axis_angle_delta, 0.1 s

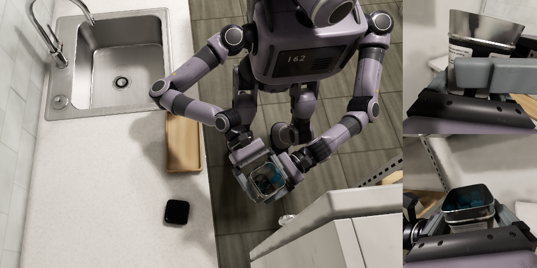R 573 -229 218, 88 41 -23, 43 -90 0, 94. L 566 -243 165, 42 -90 -12, -90 -43 6, 78. Camera 800 -415 1063, -43 2 -90, 10 99 -2

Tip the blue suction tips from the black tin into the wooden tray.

right position: 0.3 0.1 0.0; gripper: 5.4
left position: 0.0 0.0 0.1; rotation: -0.93 -0.36 0.09 0.1; gripper: 6.8
